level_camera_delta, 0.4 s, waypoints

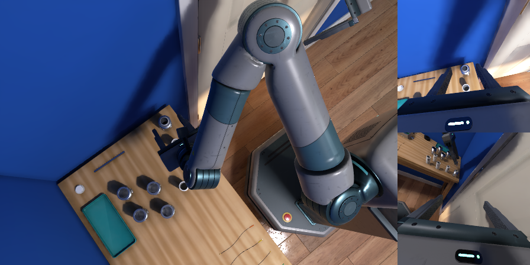R 274 762 476, -80 56 -23, -50 -40 77, 128. L -85 899 205, -37 71 59, 85 0 53, 75. Camera 1051, 0 98 20, 100 0 0

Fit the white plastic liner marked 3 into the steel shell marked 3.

R500500500500500500500 L509484487500500500500
